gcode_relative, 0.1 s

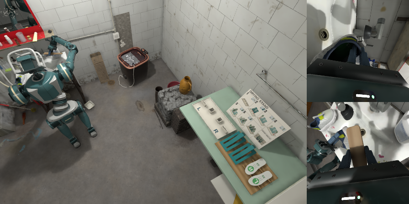R 617 -205 880, 13 58 -81, 73 -61 -32, 39. L 584 -25 788, 96 -16 -23, 20 -20 96, 11. Base. Camera -1416 -144 2292, 44 -34 -83, -61 -79 0

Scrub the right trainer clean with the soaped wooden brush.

T1 G91 G1 X0.0 Y0.0 Z0.0 A0.0 B0.0 C0.0 S29.5
T2 G91 G1 X0.2 Y-1.1 Z0.3 A-0.2 B-0.2 C-0.2 S0.0
